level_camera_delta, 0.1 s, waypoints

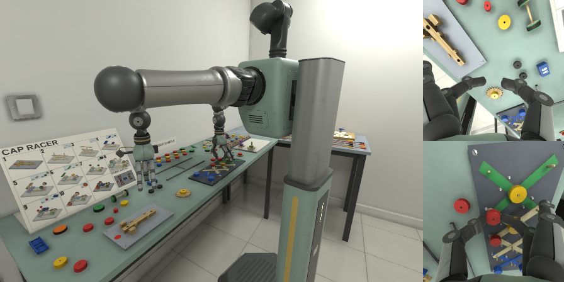R 47 421 1128, 2 100 -3, 83 -3 -55, 22, tips 0 -21 143, 23 85 143, 0 19 145, -23 90 140. L -261 348 709, 0 100 0, -33 0 94, 24, tips 0 22 129, 23 -102 129, 0 -20 131, -23 -102 129. Base. Camera 460, 0 27 96, 100 1 0

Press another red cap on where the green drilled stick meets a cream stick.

R500509500500500500486t500535479i500500500m500451465r500500500 L500500500500500500501i500501501m500500500r500500500 B500501500
